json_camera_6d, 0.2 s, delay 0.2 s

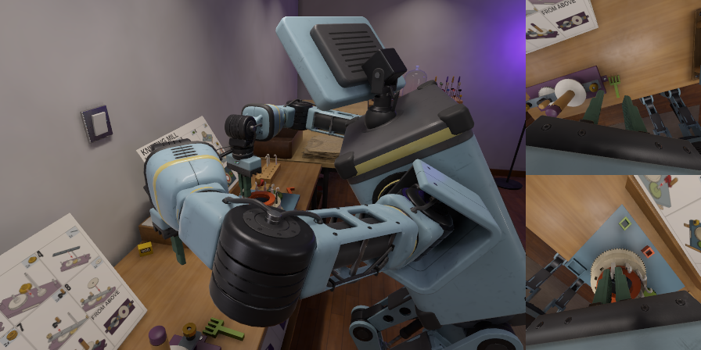R -54 54 978, 5 92 39, -68 -26 68, 8. L -150 162 650, 5 91 41, 73 -31 61, 34. Base. Camera 620, -4 -91 -41
{"right": {"position": [-0.054, 0.054, 0.978], "rotation": [-0.730, 0.299, -0.614, -0.681, -0.259, 0.685], "gripper": 0.008}, "left": {"position": [-0.150, 0.162, 0.650], "rotation": [-0.680, -0.276, 0.679, 0.732, -0.313, 0.605], "gripper": 0.034}, "base": [0.000, 0.000, 0.000]}

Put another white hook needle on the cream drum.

{"right": {"position": [-0.053, 0.063, 0.982], "rotation": [-0.731, 0.299, -0.614, -0.681, -0.258, 0.685], "gripper": 0.005}, "left": {"position": [-0.150, 0.162, 0.650], "rotation": [-0.680, -0.276, 0.679, 0.732, -0.313, 0.605], "gripper": 0.034}, "base": [0.000, 0.000, 0.000]}
